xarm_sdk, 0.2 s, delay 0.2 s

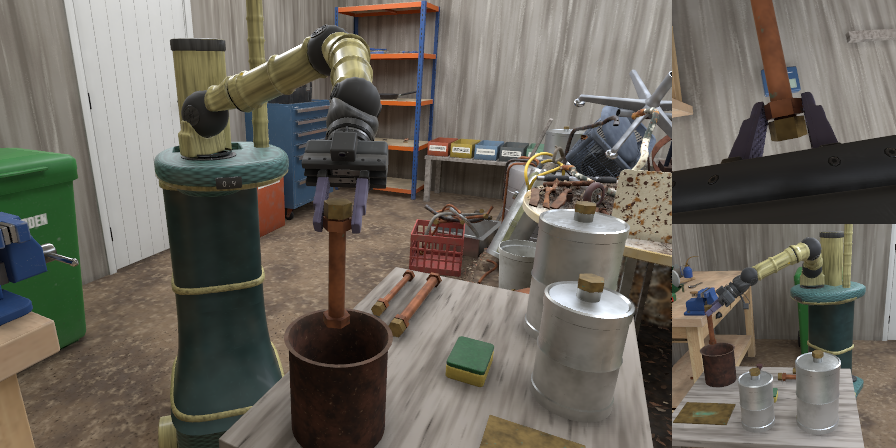R 777 134 325, 73 -35 -59, 43 90 0, 36. Camera 1297 -23 500, -91 27 -31, 29 96 0
arm.set_servo_cartesian([777.1, 134.1, 325.0, 179.8, 54.0, 154.3])
arm.set_gripper_position(281)

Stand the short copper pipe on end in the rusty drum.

arm.set_servo_cartesian([779.6, 128.5, 320.0, 179.7, 54.3, 154.4])
arm.set_gripper_position(4)
